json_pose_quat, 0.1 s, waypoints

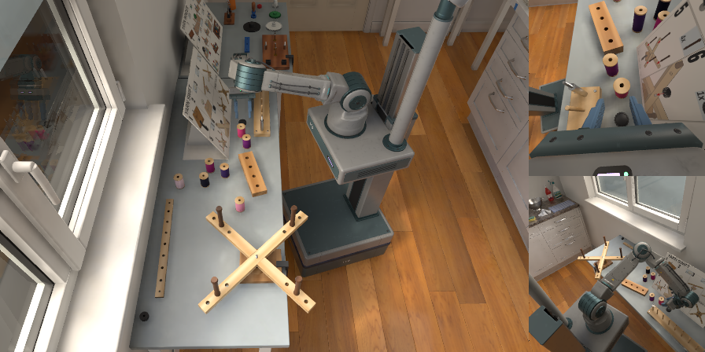R 412 -249 840, 14 57 -81, 97 -23 0, 45. Base. Camera 701 989 2065, -18 -58 -79, -96 29 0
{"arm": {"position": [0.412, -0.249, 0.840], "rotation": [0.192, -0.746, -0.589, -0.243], "gripper": 0.045}, "base": [0.000, 0.000, 0.000]}

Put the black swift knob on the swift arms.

{"arm": {"position": [0.409, -0.282, 0.818], "rotation": [0.188, -0.757, -0.576, -0.246]}}
